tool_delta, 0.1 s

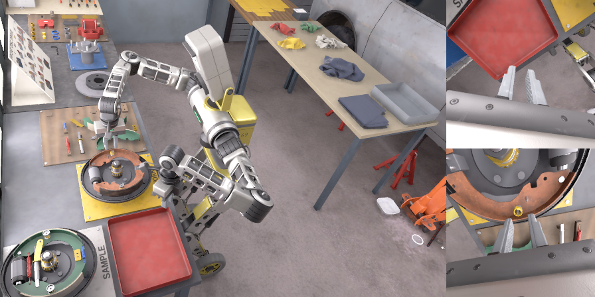R -278 1034 1027, 0 100 1, -92 0 -40, 26. L -17 930 698, 0 100 0, 46 0 89, 19. Base. Camera 1165, 13 68 72, 98 -18 0

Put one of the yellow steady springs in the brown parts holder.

R511497512501501501500 L500500500 B500500500
